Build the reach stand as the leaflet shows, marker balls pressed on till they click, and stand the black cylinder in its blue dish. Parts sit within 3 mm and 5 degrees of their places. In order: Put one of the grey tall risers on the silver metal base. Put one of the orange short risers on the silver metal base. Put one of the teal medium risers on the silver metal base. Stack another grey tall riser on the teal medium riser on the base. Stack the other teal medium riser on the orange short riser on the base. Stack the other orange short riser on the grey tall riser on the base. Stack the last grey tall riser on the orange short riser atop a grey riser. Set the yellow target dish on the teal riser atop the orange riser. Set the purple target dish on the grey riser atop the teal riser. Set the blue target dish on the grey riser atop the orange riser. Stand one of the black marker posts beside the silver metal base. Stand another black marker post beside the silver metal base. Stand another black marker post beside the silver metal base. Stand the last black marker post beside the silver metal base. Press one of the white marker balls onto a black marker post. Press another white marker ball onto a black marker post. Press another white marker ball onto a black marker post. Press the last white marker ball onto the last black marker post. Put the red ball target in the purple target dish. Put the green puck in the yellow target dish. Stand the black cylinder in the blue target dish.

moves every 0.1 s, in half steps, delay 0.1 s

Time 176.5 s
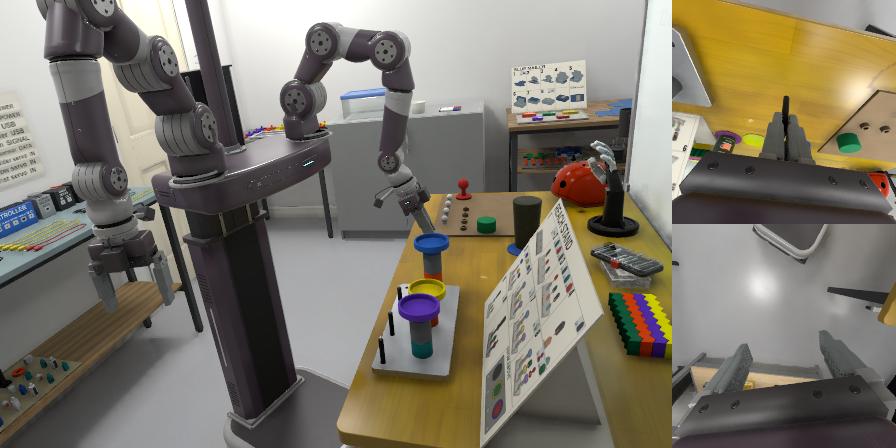C522 R398599429500600500600500500094e402474447 L547634541537592489532499595009e532511548

L444498404
L443496405
L443496405
L449502413
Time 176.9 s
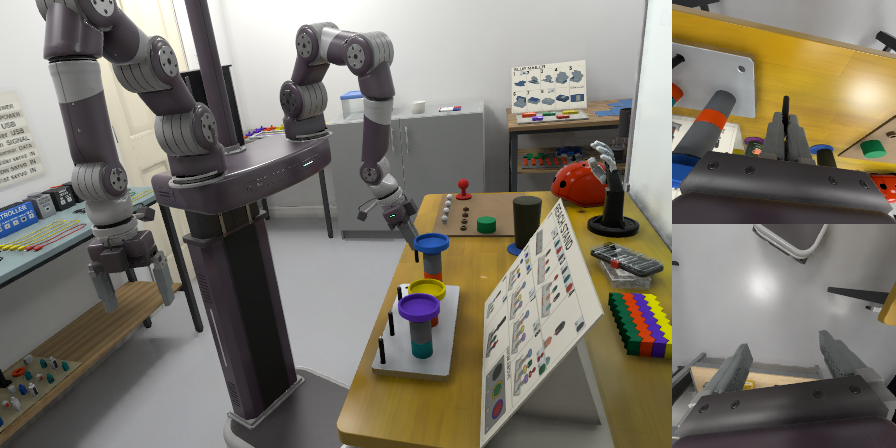C522 R398600429500600500600500500094e402474447 L534633520538592489532498595009e518511525

L458512428
L471516448
L485518473
L494514490498500501500
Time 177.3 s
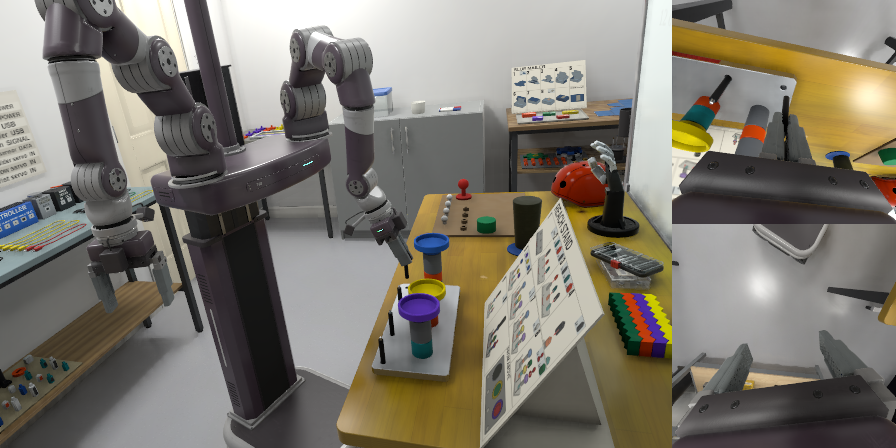C522 R398600429500600500600500500094e402474447 L526636506538592489532498595009e505512513

L499506498
hold
hold
hold
hold
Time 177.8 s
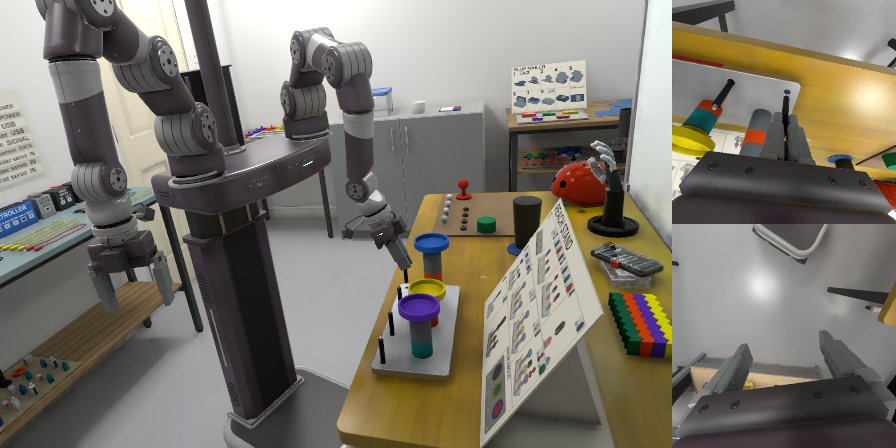C522 R398600429500600500600500500094e402474447 L526637505537592488532499595009e504514512

L501500504
hold
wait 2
L501510502
L503522503
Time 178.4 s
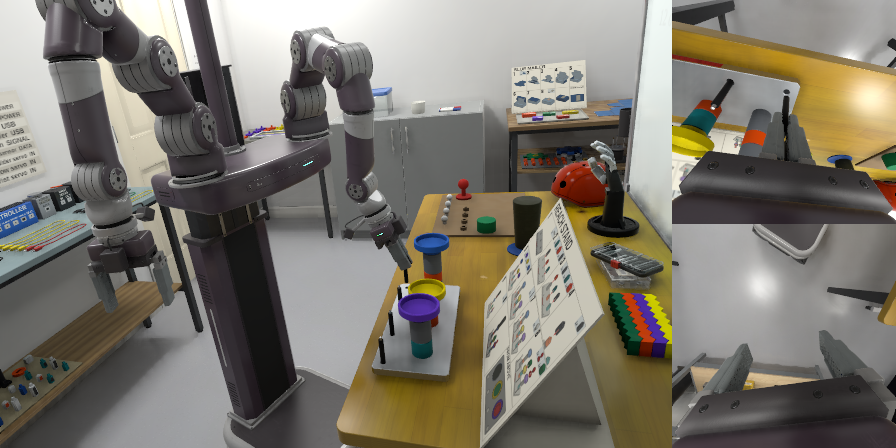C522 R398600429500600500600500500094e402474447 L526637506537592488532499595009e505515512

L501522502
L499518502
L499516502
L501518504
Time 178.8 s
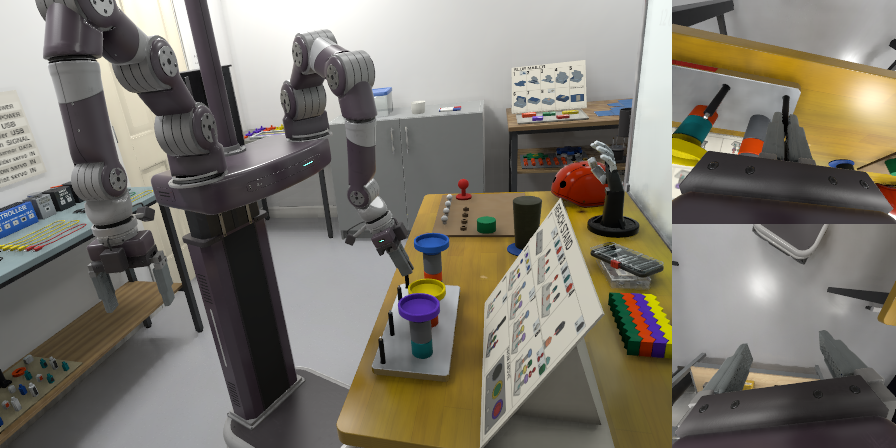C522 R398599429500600500600500500094e402474447 L526642505537592488532500595009e505519511

hold
hold
hold
L501502502500500500523
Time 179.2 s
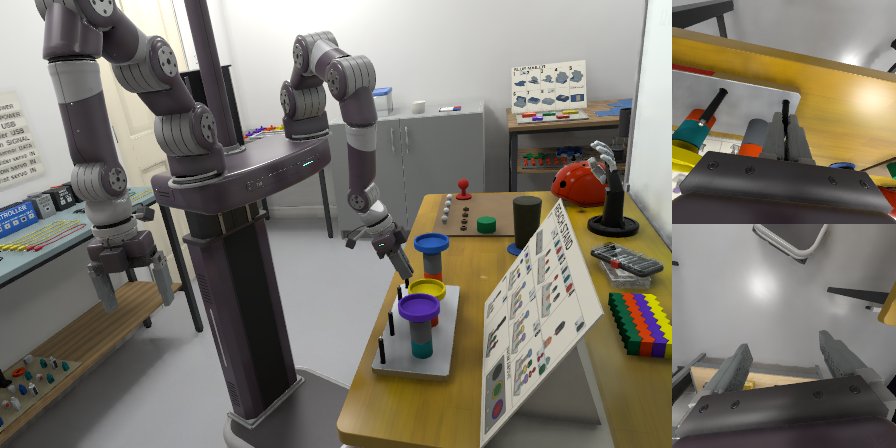C522 R398600429500600500600500500094e402474447 L526644505537592488532500595009e506521511

hold
hold
L499498502
hold
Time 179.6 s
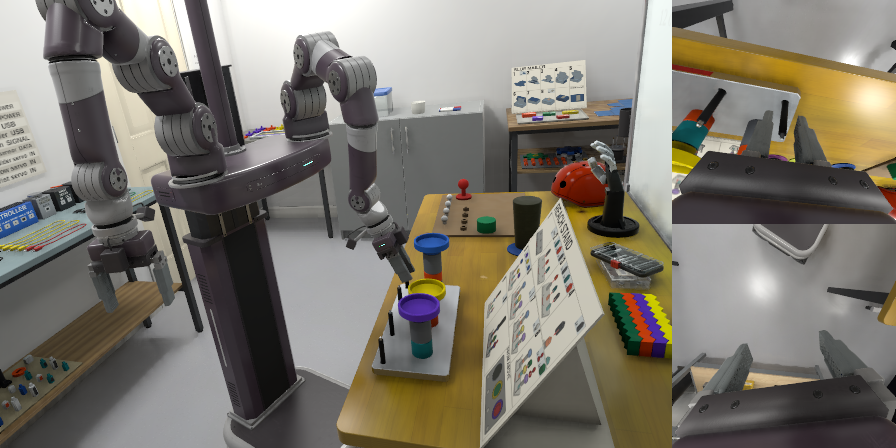C522 R398599429500600500600500500094e402474447 L526645506537592488532500595032e506522511

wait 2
L497478503500500500509
L492454506
L489432509
L493420517
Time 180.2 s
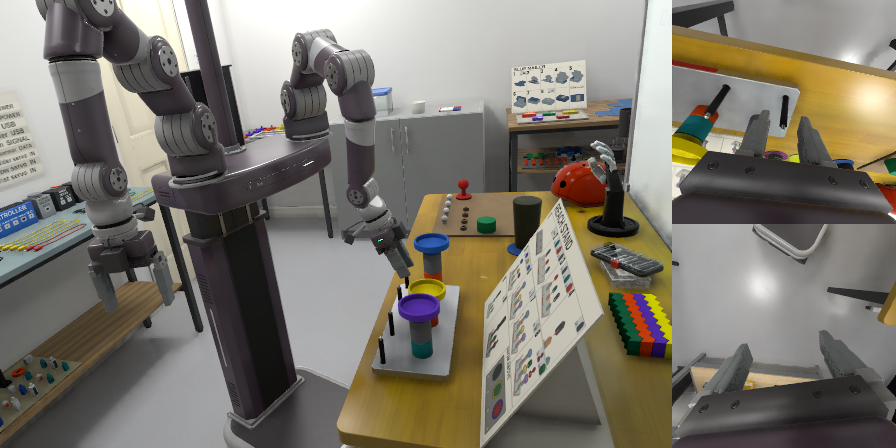C522 R398600429500600500600500500094e402474447 L526640506537592488532500595041e505517512

L514450545
L541492578
L551508595
L550510599
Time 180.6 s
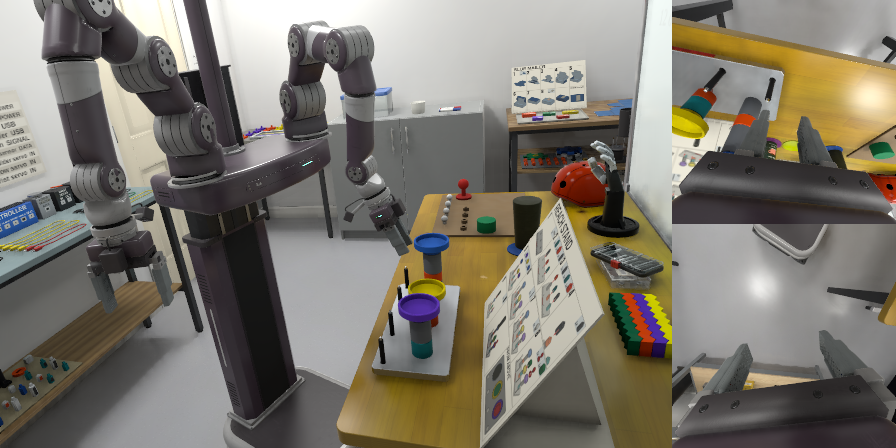C522 R397600429500600500600500500094e402474447 L529629515537592487532500595041e509507520

L546510596
L546508596
L546508598
L546508598
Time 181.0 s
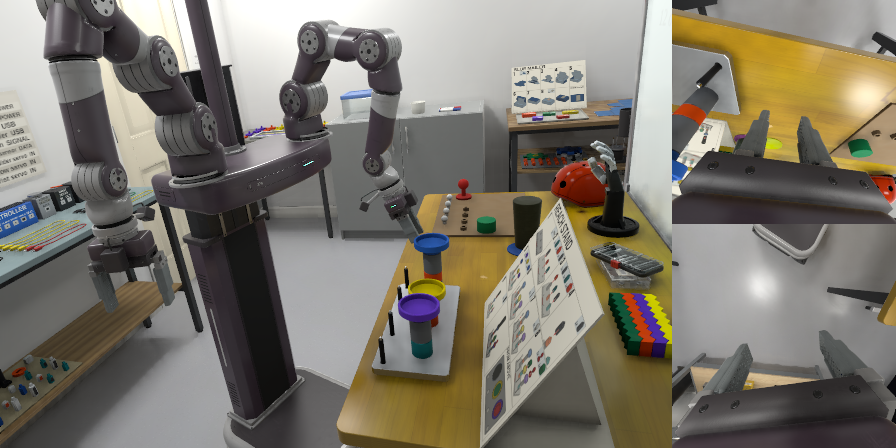C522 R398600429500600500600500500094e402474447 L539632536536592487532501595041e526509539

L548508598
L548508598
L546508596
L544508595
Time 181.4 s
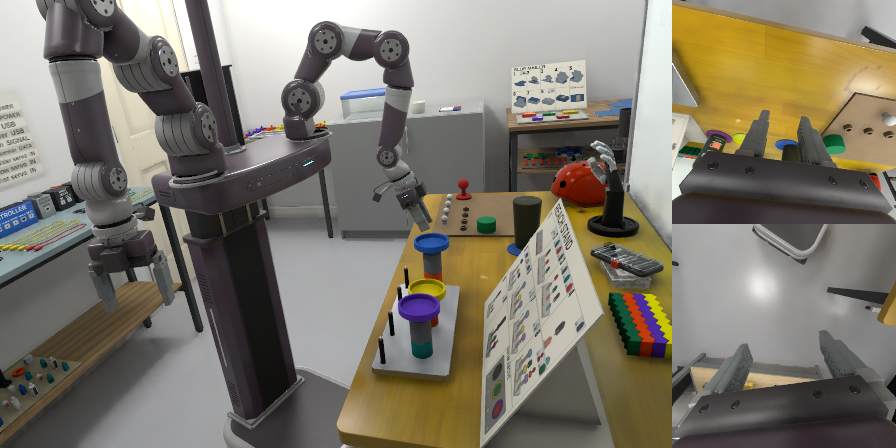C522 R398599430500600500600500500094e402474447 L550634556537592486532501595041e535511564

L546508596
L546508598
L546508598
L546508596
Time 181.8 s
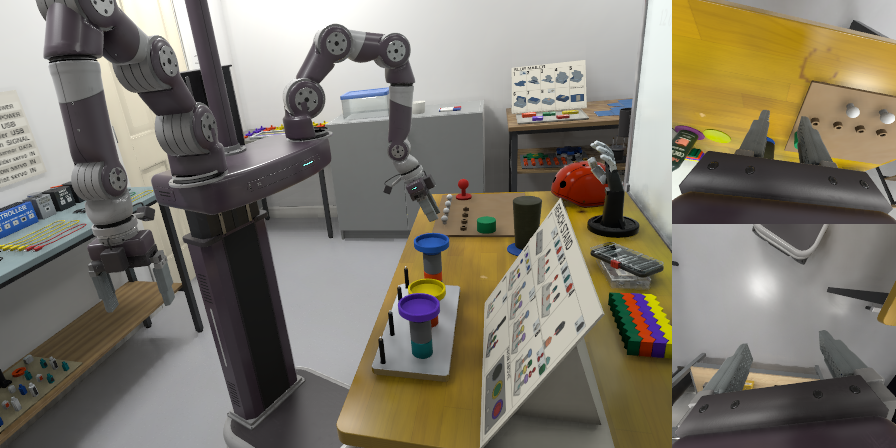C522 R398599430500600500600500500094e402474447 L560636577537592486533501595041e537513585

L545508591
L541508584
L532512565504498499500
L523514546
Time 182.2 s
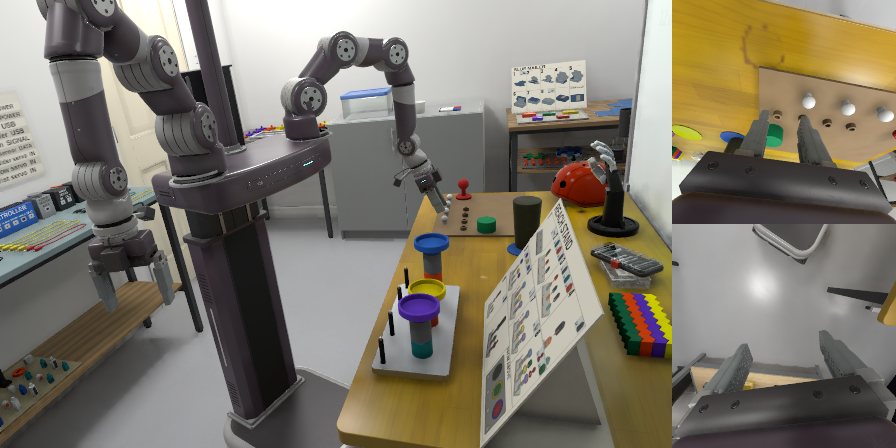C522 R398599430500600500600500500094e402474447 L569638597537592486532501595041e538516600

L512512526502500501500
L505508512
L503504505
hold
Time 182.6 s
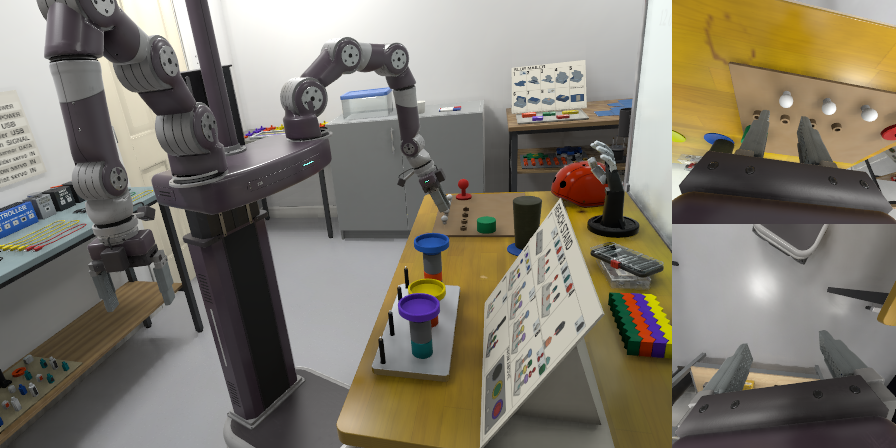C522 R398599430500600500600500500094e402474447 L573641603537592487532500595041e538520604

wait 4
L498498499
hold
hold
L499514498
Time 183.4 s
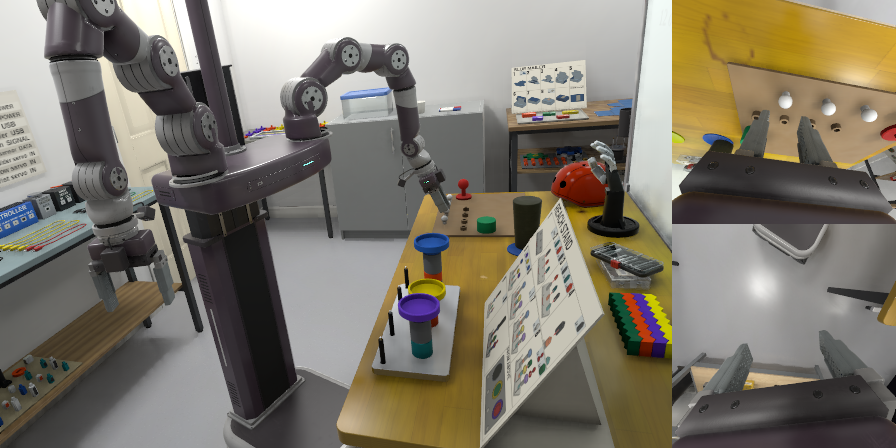C522 R398599430500600500600500500094e402474447 L573641604537592488532500595041e538520604

L497530497
L498538499
L499538502
L499530502
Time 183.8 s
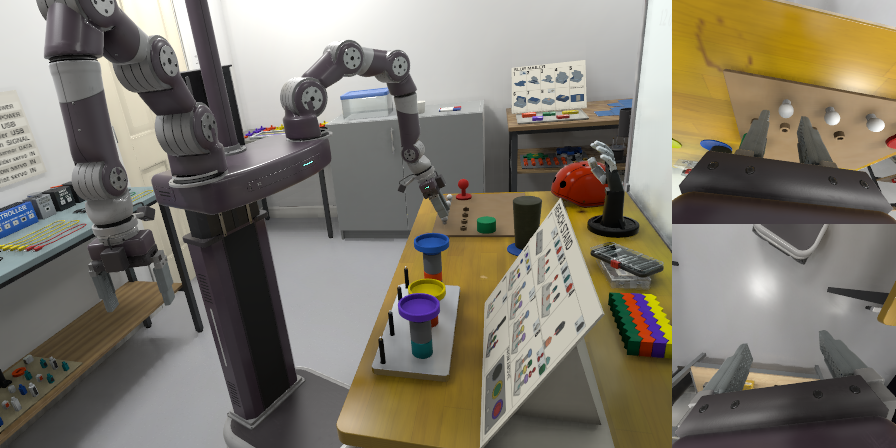C522 R398599430500600500600500500094e402474447 L572647603536592488532500595041e539525604

L498518499
L498508499
hold
hold
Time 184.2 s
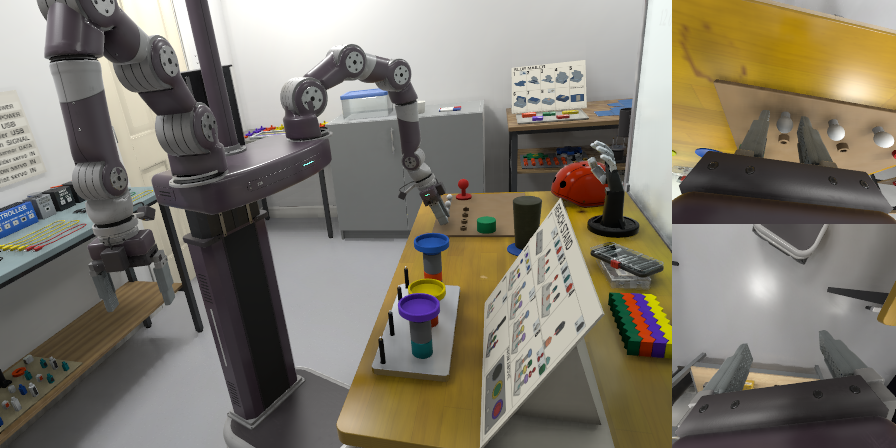C522 R398599430500600500600500500094e402474447 L572652603537592488532500595041e539530604

L500498500500500500460
hold
hold
hold
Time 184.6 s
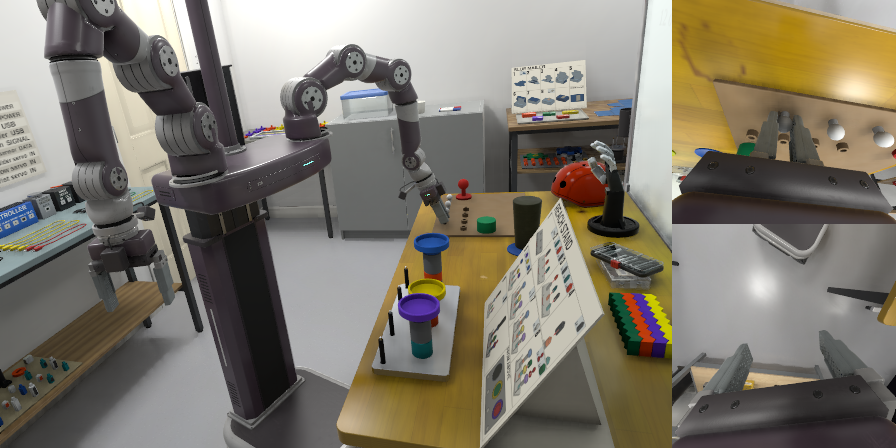C522 R398599430500600500600500500094e402474447 L572652603537592488532500595020e539530604

L498494499
L495480495
L488464482
L474466451
L461476423
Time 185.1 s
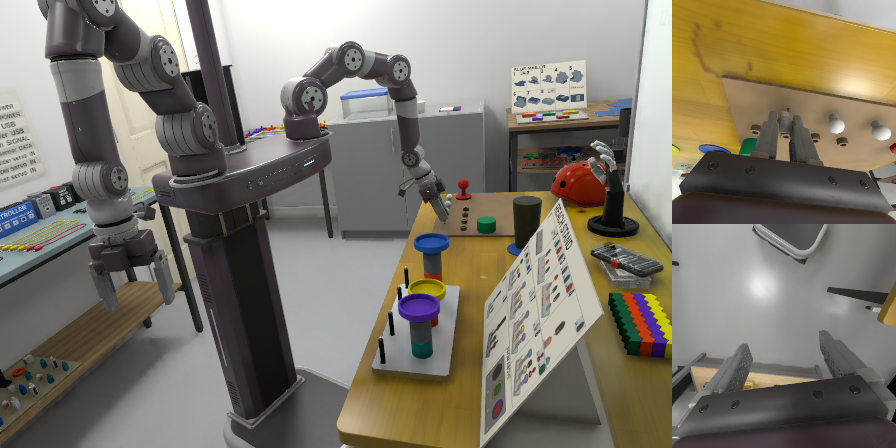C522 R398599430500600500600500500094e402474447 L571648602537592488532500595020e539526603

L453484408
L449486405498500499500
Re500502500 L451484406e505486429
L451484406
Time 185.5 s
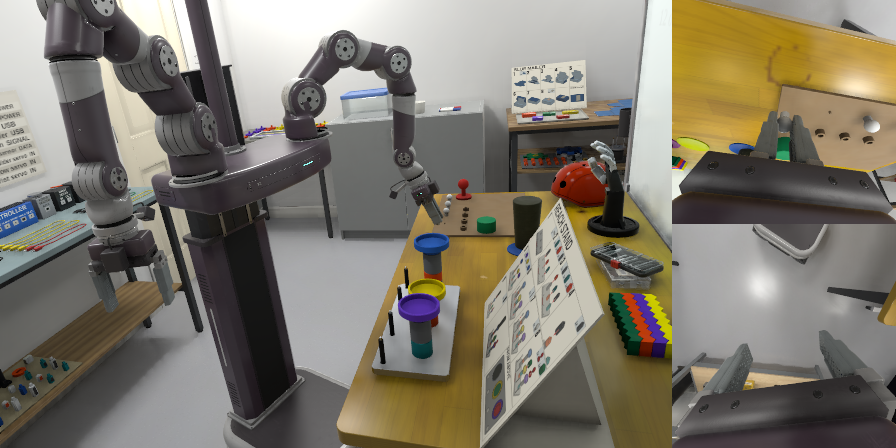C522 R398599430500600500600500500094e402474447 L562644583537592488532499595020e538521589

L451486406
L451486406
L449484405
L449484405
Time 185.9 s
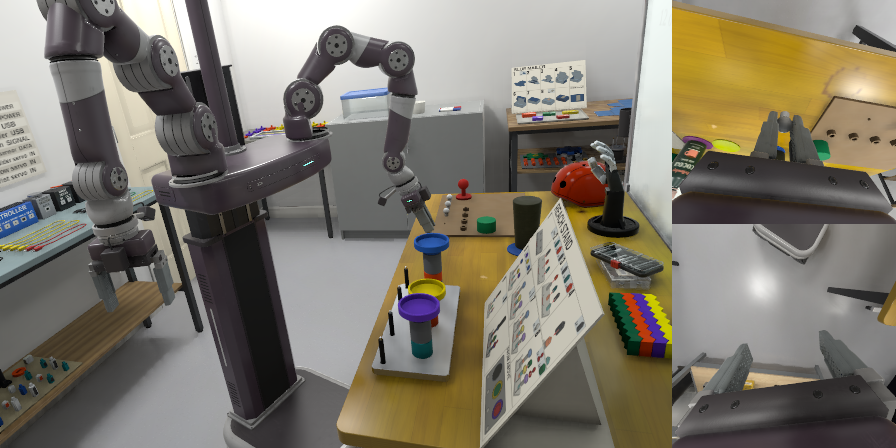C522 R398599430500600500600500500094e402474447 L551640562537592489531499595020e538518569

L449484405
L451484406
L451486406
L449486405
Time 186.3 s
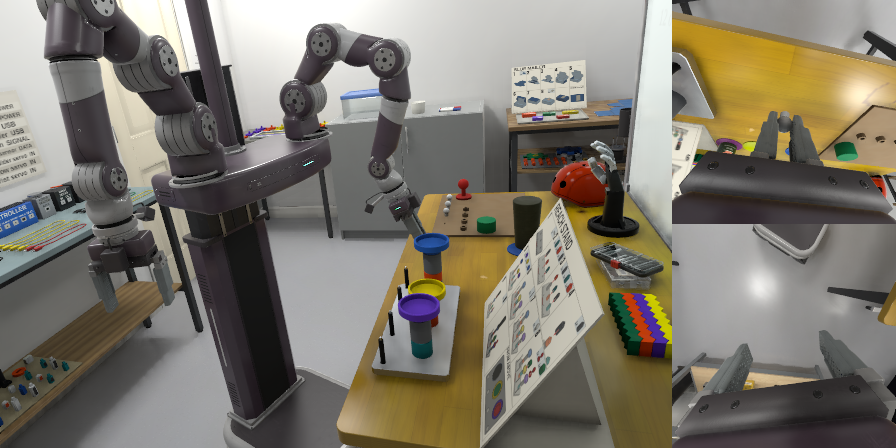C522 R398599429500600500600500500094e402474447 L540637542537592489531499595020e530515543

L449484405
L449484405
L451484406
L454484404
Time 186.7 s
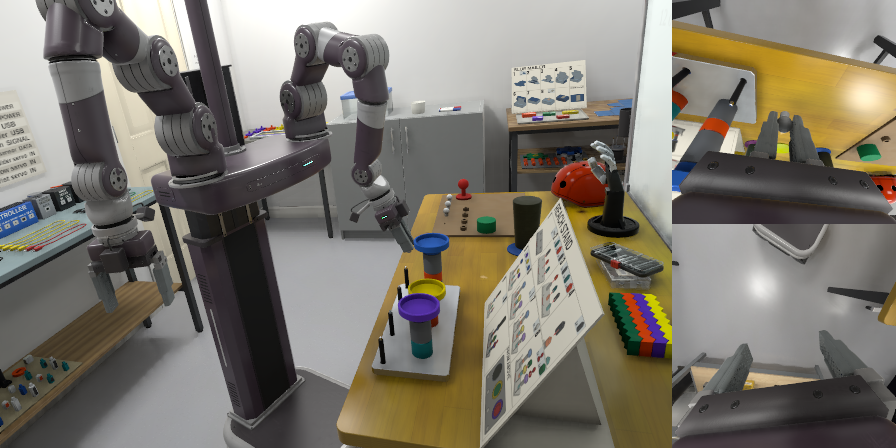C522 R398600429500600500600500500094e402474447 L530633521538592489531498595020e512511521

L454484402
L456484403
L458484403497502503500
L461484402
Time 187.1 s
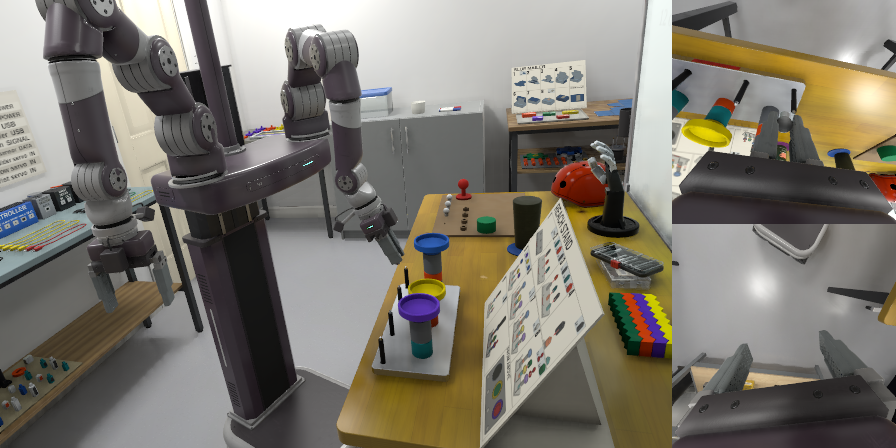C522 R398600429500600500600500500094e402474447 L520630500538592489531498595020e497507509

L466482399
L467482400
L467482400
L469482402498500499500
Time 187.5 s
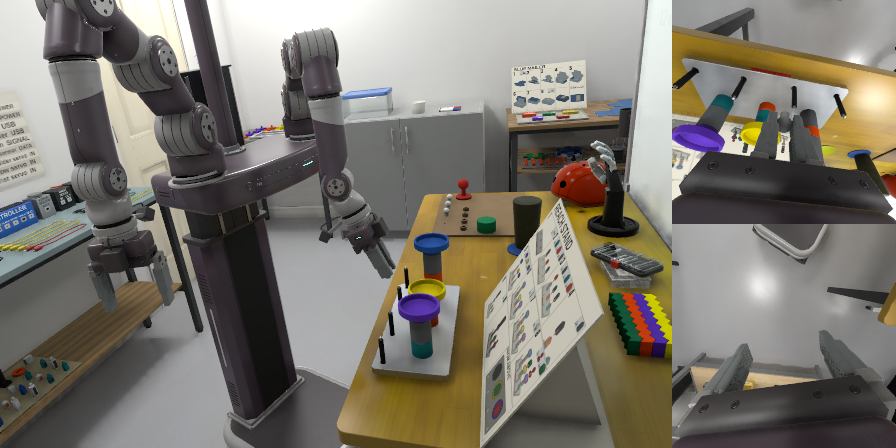C522 R398600429500600500600500500094e402474447 L512626478537592488532499595020e487505501

L469482402
L469484402
L471490403
L476500406
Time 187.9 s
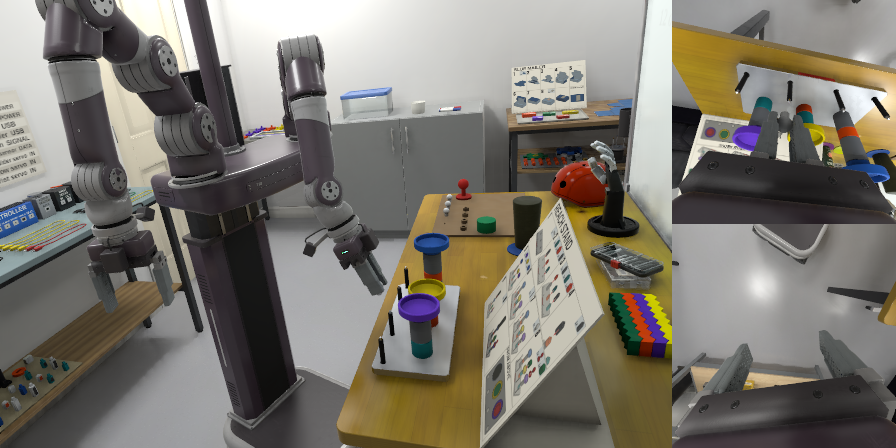C522 R398600429500600500600500500094e402474447 L505623455538592488532499595020e480508495

L487522426498500501500
L497538449
L504534472
L506520487
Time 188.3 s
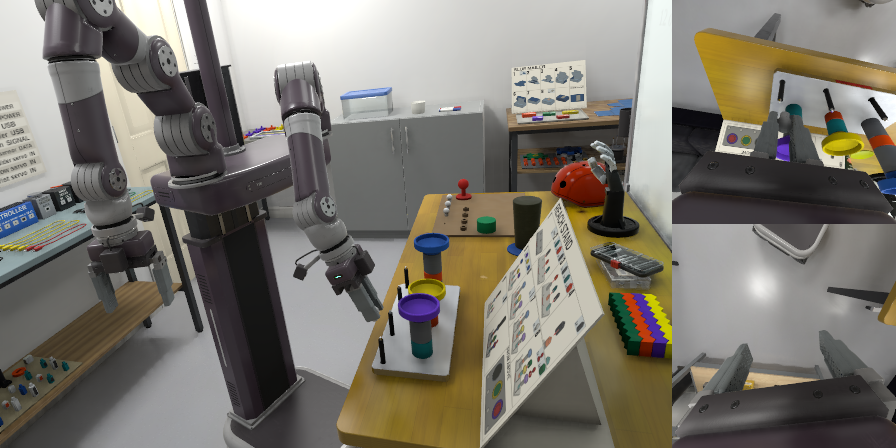C522 R398600429500600500600500500094e402474447 L501628438537592489532499595020e478521491

L504510499
hold
hold
hold
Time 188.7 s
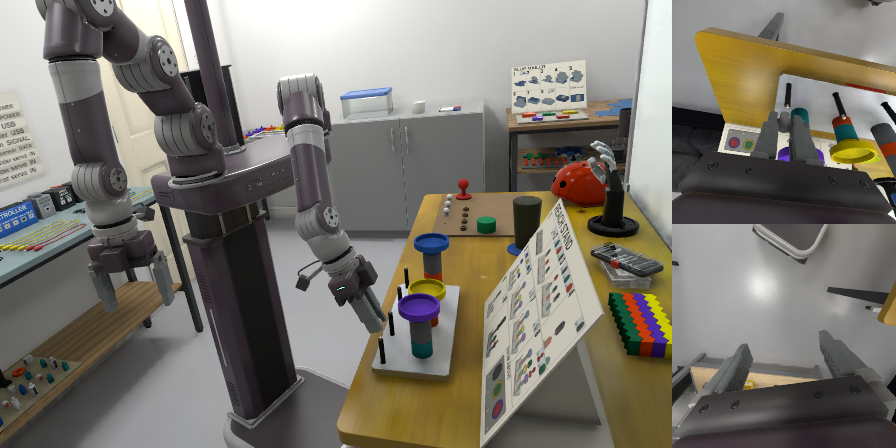C522 R398599429500600500600500500094e402474447 L502631436537592487532500595020e478526490

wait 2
L501498504
hold
L501496504
hold
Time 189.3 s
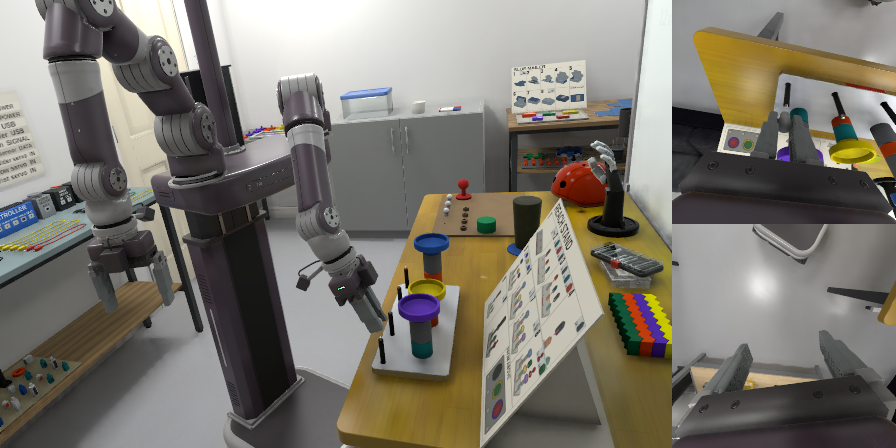C522 R398600429500600500600500500094e402474447 L502631437537592488532500595020e478526490

hold
hold
L503510503
L505522504
L503524503
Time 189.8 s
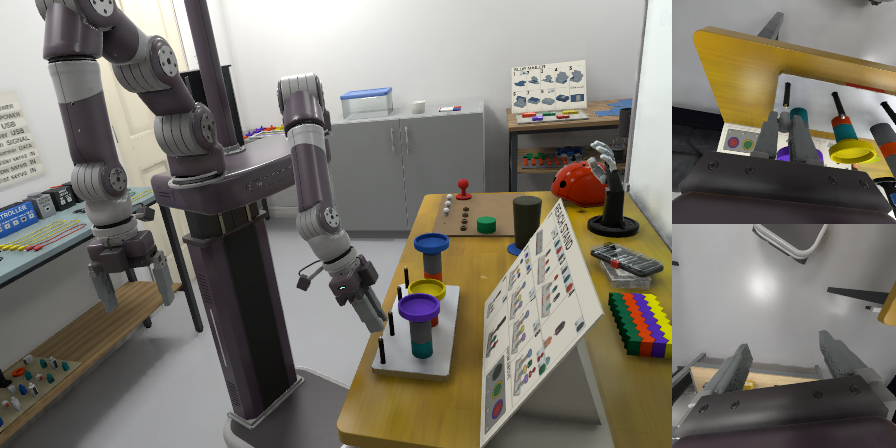C522 R398600429500600500600500500094e402474447 L503632437537592488532500595020e479526490

L500518500
L499516502
L499514502
hold
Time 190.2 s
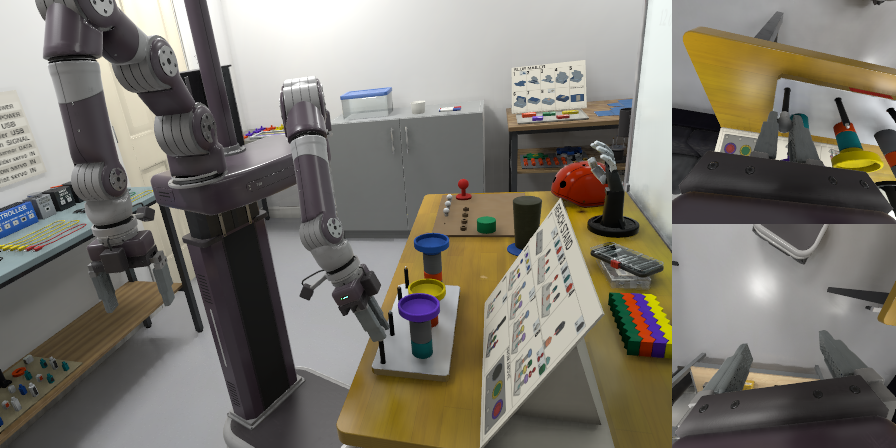C522 R398599429500600500600500500094e402474447 L503636436537592487532500595020e479531490

hold
L500502506
L500494506
L501486504
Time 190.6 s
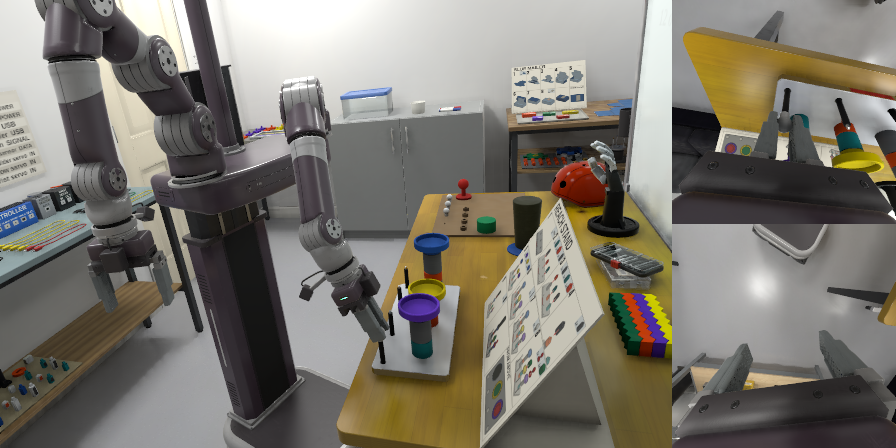C522 R398600430500600500600500500094e402474447 L503636437538592487532500595020e479531490

L499480502
hold
hold
hold
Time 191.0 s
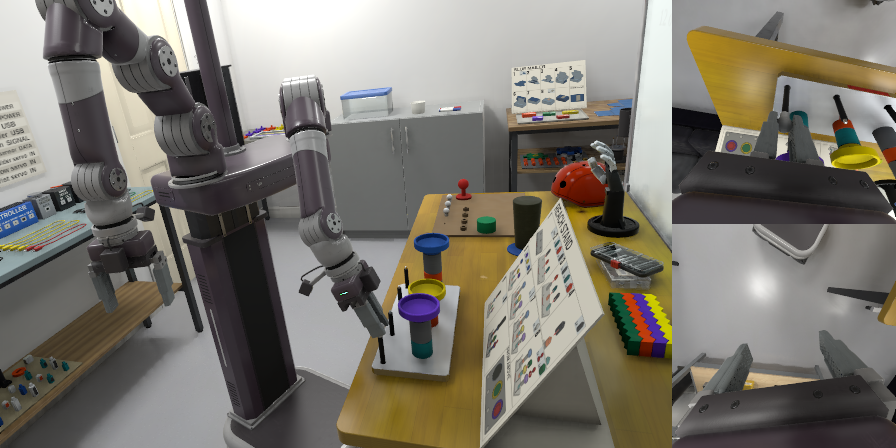C522 R398599429500600500600500500094e402474447 L503634437537592488532500595020e479528490

L501502502
L501506502
L499508502
L499508504
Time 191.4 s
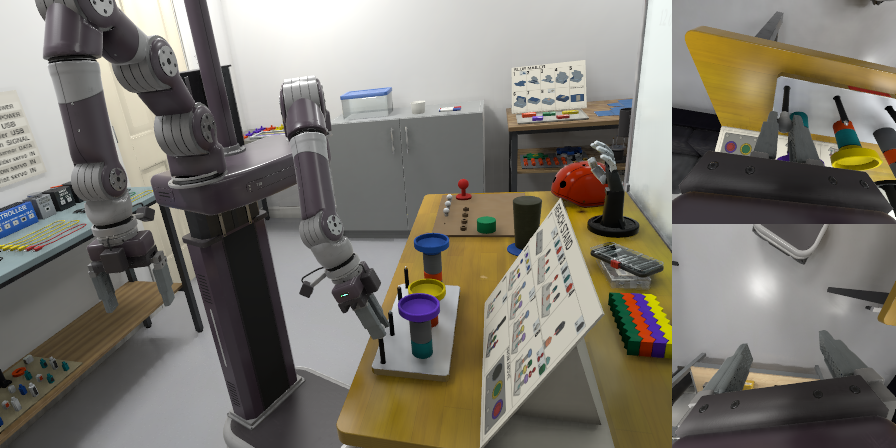C522 R398600429500600500600500500094e402474447 L503635437537592488532500595020e479529490

L499504504
L499500502
hold
hold
L499498502500500500520
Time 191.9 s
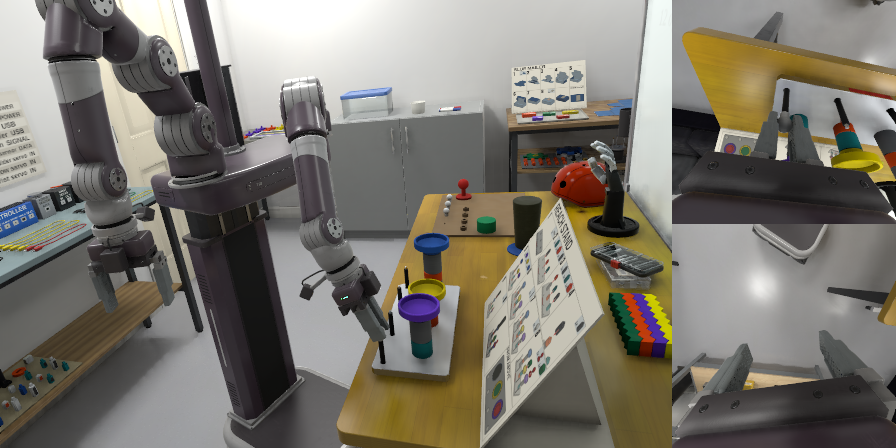C522 R398600429500600500600500500094e402474447 L503636437537592488532500595020e479530490

hold
hold
hold
hold
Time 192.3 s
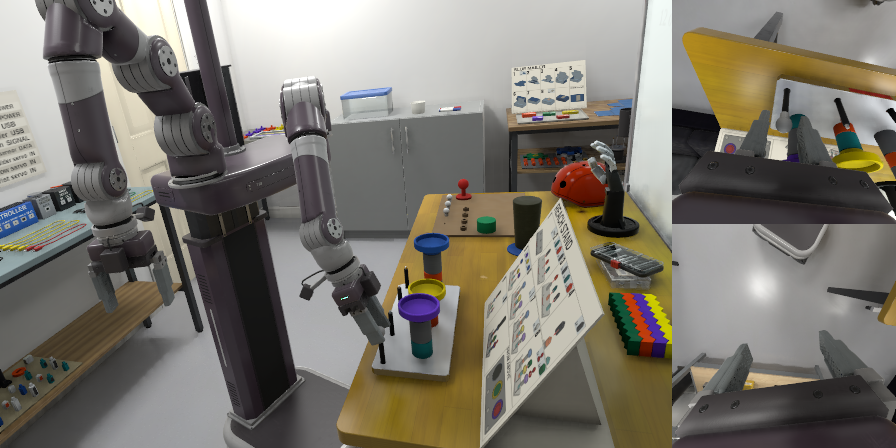C522 R398600429500600500600500500094e402474447 L503636437537592488532500595040e479531490

hold
L498474506
L496448507
L495424519
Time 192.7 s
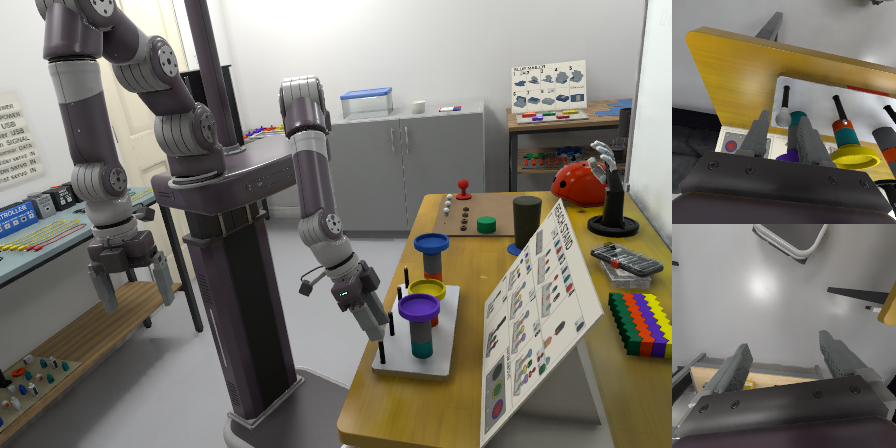C522 R398600429500600500600500500094e402474447 L503632437537592487532500595040e479528490

L500410537
L510418561
L523436583
L533464598
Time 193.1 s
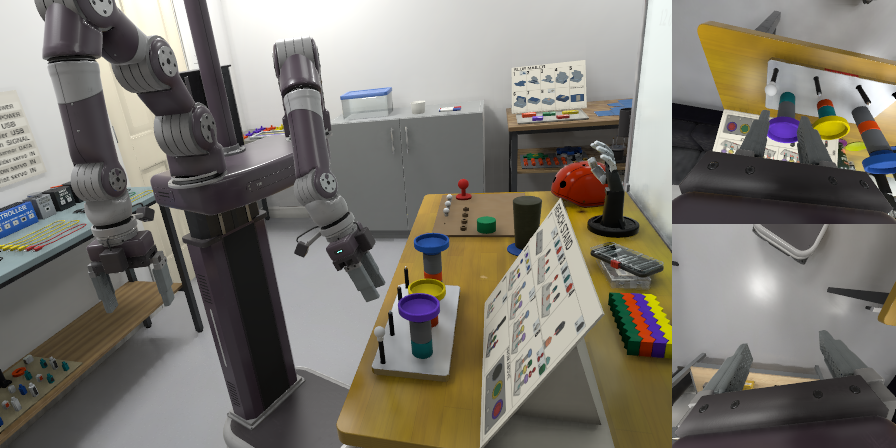C522 R398600429500600500600500500094e402474447 L504615446537592487532501595040e479508494

L537488606
L539502608
L539508608
L539510608
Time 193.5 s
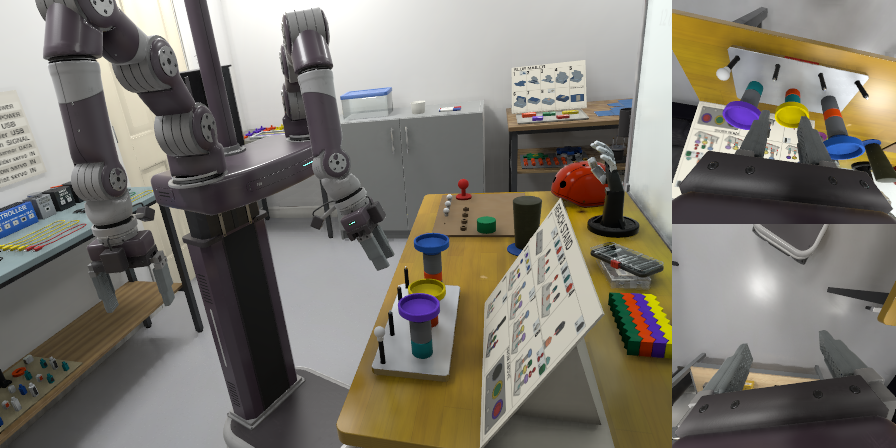C522 R398600429500600500600500500094e402474447 L512613469537592487532501595040e485496502

L538510610
L541510609e540496534
L541510609
L541510607
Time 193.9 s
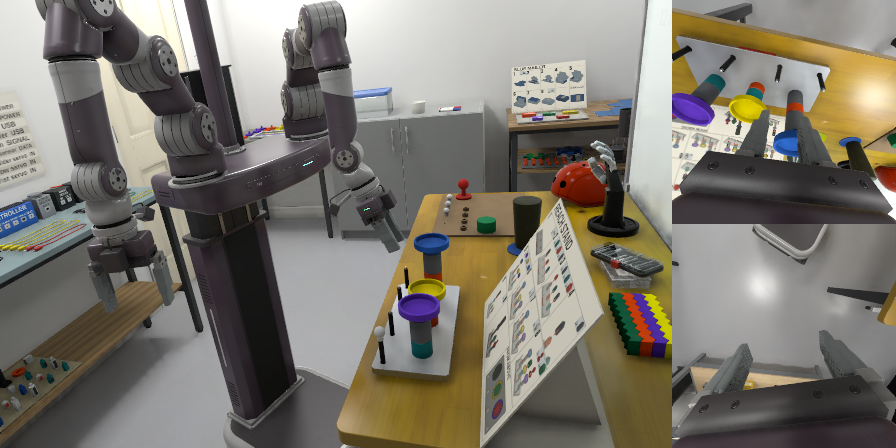C522 R398599429500600500600500500094e402474447 L521615492536592487532500595040e494493510

L544510605
L544508605
L546508604
L546510604
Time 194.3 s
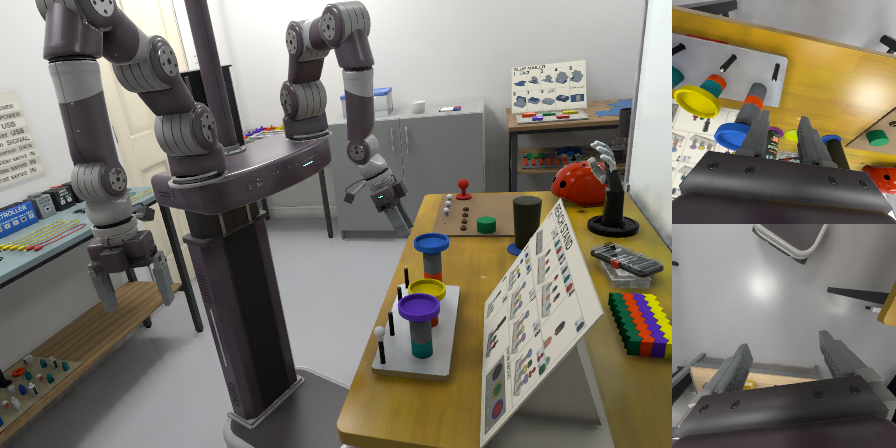C522 R398600429500600500600500500094e402474447 L530617514536592487532501595040e506494522

L546508604
L548508605503500497500
L548508605
L547508606
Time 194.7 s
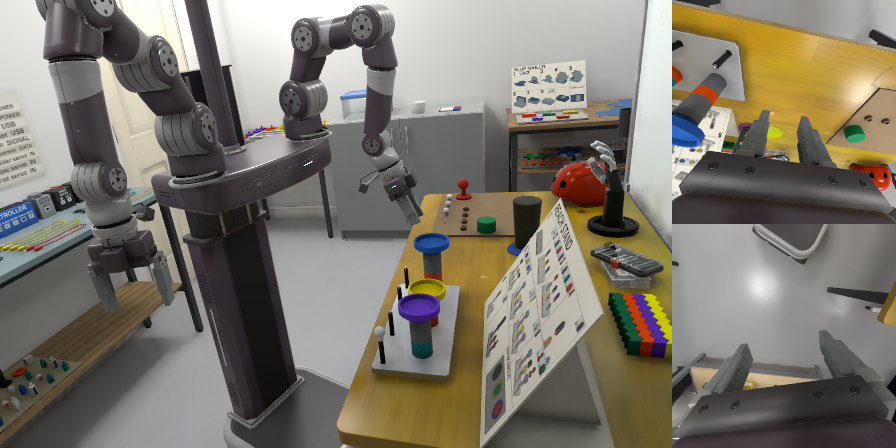C522 R398600429500600500600500500094e402474447 L540619536536592487533501594040e521496539

L547508606
L548510605
L548508605
L548508605
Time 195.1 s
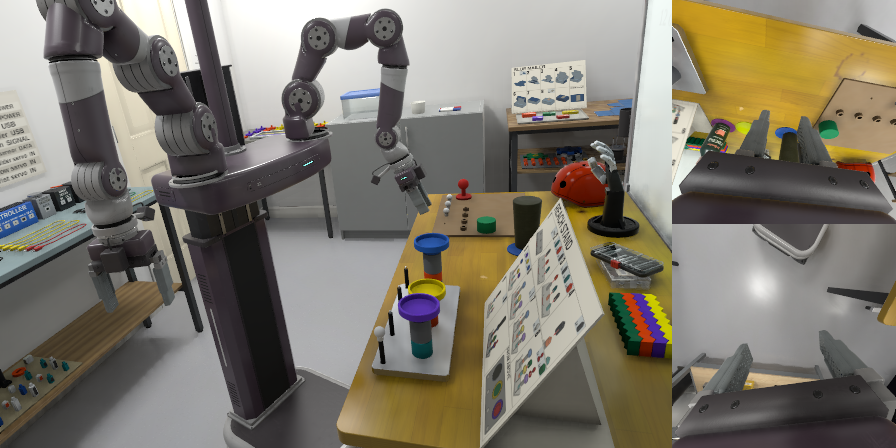C522 R398599430500600500600500500094e402474447 L550621559536592486533501594040e532498563

L546508604
L548508605
L548508605
L548508605
